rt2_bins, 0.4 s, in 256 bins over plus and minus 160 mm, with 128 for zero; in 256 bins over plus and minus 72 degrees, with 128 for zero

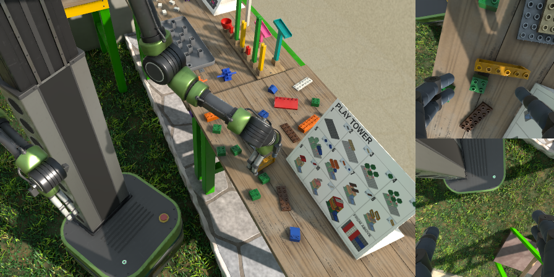R 73 -222 846, 0 0 -100, 100 0 0, 126, tips 0 -75 146, 12 74 147, -12 74 147. L 523 313 838, -1 0 -100, 24 97 0, 85, tips 0 52 145, 12 -51 147, -12 -51 146. Base. Camera 823 -417 1942, -37 50 -79, 80 60 0

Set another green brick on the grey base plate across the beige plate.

0 128 128 128 128 128 128 0 128 128 128 128 128 128 128 128 128 138 119 126 128 128 113 81 128 128 128 128 128 128 128 128 128 128 128 128
